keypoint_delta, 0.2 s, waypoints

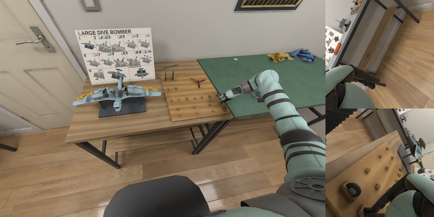R 354 485 423, -12 96 24, -98 -8 -18, 0, tips 13 31 104, 14 45 105, 5 37 61. L -561 435 -103, 5 98 -21, 100 -4 3, 81, tips 13 10 103, 18 -89 104, 3 -90 105. Base. Camera 1339, 2 80 60, 100 -3 0

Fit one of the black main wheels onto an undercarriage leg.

R501497500502500501493498499t501509497i501491496m500500497 L501500499499500501499499502 B500500500
